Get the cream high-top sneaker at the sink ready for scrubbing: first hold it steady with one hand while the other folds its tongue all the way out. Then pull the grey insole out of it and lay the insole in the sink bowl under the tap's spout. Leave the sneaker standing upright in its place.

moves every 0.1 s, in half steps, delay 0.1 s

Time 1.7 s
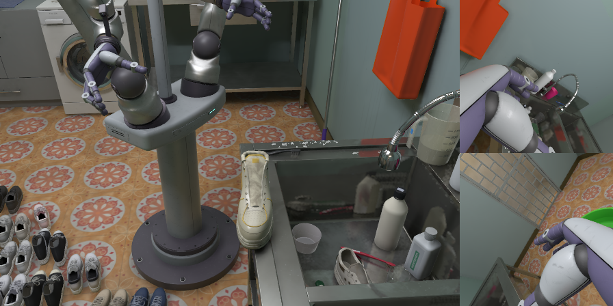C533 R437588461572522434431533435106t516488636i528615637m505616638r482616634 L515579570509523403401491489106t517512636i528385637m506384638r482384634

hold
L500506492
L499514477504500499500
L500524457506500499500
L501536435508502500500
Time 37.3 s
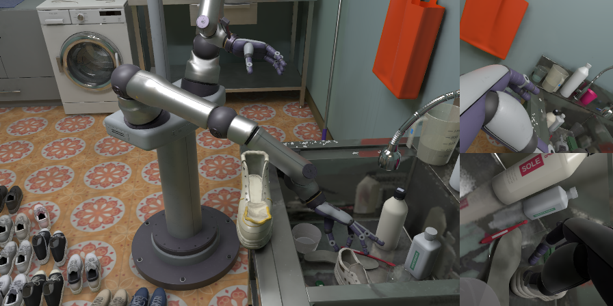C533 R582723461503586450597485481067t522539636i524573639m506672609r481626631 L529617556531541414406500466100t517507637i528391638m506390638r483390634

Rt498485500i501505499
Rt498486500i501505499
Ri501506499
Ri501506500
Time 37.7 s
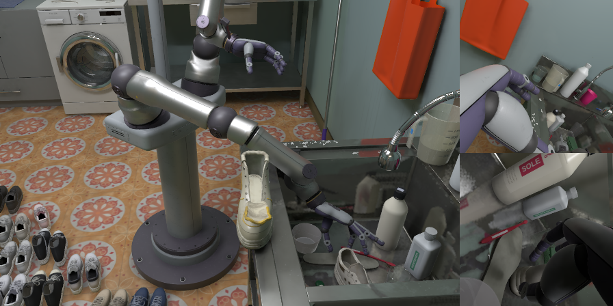C533 R582723461503586450597485481089t519520637i525580638m505672609r481626631 L529617556531541414406500466100t517507637i528391638m505390638r483390634

hold
hold
hold
R500482502504500499500t498492500i501509500m500477520r502473503
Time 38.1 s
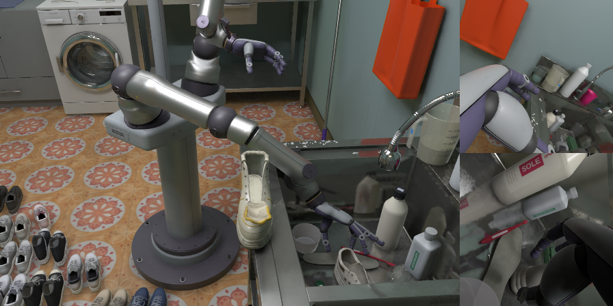C533 R582723461503586450597485481094t519517637i526585638m505672609r481626631 L529617556531541414406500466100t517507637i528391638m505390638r483390634

R499462504509498496500t498486500i501514500m500431529r502476503
R499442506512498493500t498482500i502518500m500443523r501489501
R496432507514498491500t499482500i502517500m500471506r500505500
R493420511517498490500t500487499i501513499m500497499r499508500
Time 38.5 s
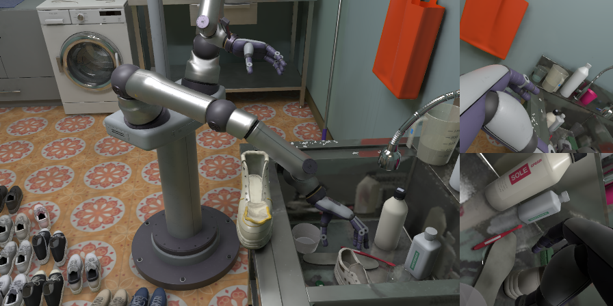C533 R582714462507589456597483481089t517501637i527602639m506612639r483606634 L529617556531541414406500466100t517507637i528391638m506390638r483390634

R483416512517500490500t500493499
R471410518517504488500i500503500
R462408522517508488500
R456406522517510488500
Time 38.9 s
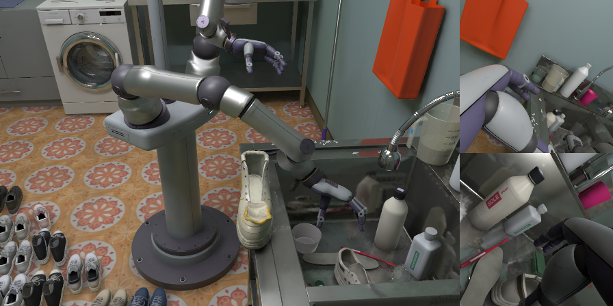C533 R578696465515593467595476478105t517491637i528612638m506612638r483612634 L529617556531541414406500466100t517507637i528391638m505390638r483390634

R452406521517510488500
R451406523515510487500
R449406525512512484500
R448412529509512481500
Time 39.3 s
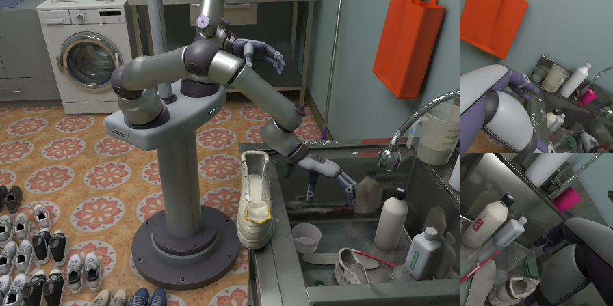C533 R568675470523595477590470468105t516491637i528612638m505612638r483612634 L529617556531541414406500466100t517507637i528391638m505390638r483390634

R450412529505510481500
R452414528503510480500
R455420526501510480500
R466440521500506484500
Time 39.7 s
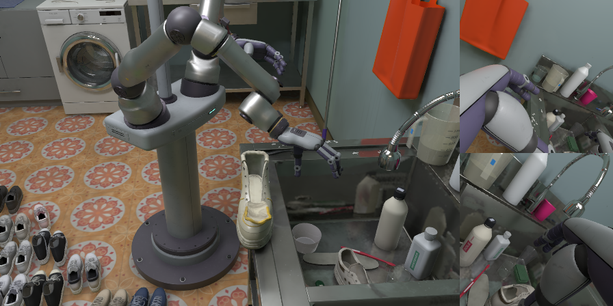C533 R558656476536591478581458460105t516491637i528612638m506612638r483612634 L529617556531541414406500466100t517507637i528391638m505390638r483390634

R478462513500504490500
R490482508
hold
R500500500500500500500
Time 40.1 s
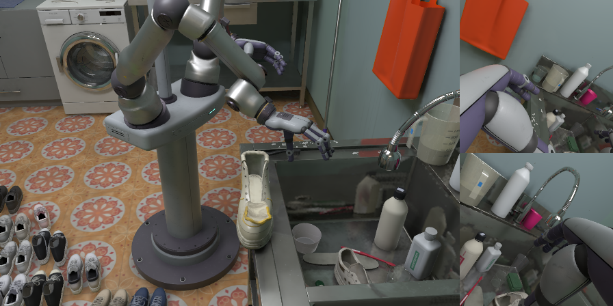C533 R554649479541588477577453458105t516491637i528612638m505612638r483612634 L529617556531541414406500466100t517507637i528391638m505390638r483390634

hold
hold
hold
hold
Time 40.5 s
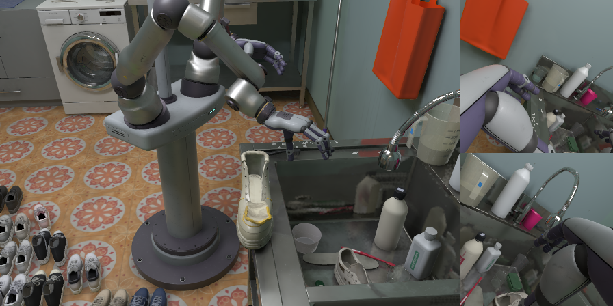C533 R554649479541588477577453458105t516491637i528612638m506612638r483612634 L529617556531541414406500466100t517507637i528391638m506390638r483390634

hold
hold
hold
hold
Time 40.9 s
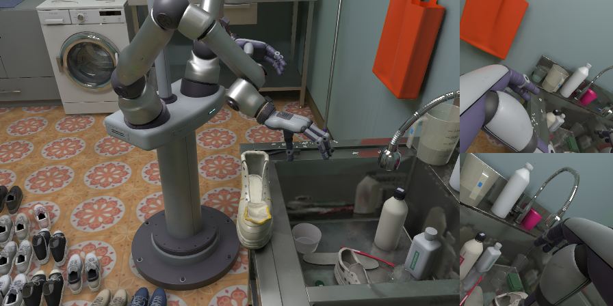C533 R554649479541588477577453458105t516491637i528612638m505612638r483612634 L529617556531541414406500466100t517507637i528391638m506390638r483390634

done
